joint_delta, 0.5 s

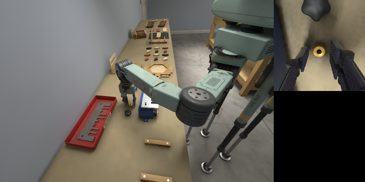R joints -32 99 88 108 81 88 -133, 666 -181 27, 0 0 -100, 84 -55 0, 39. Torso joints 618. Base. Camera 776 344 565, -22 -73 -65, -93 36 -8

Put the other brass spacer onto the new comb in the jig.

R500498503501503497499461 B500500500
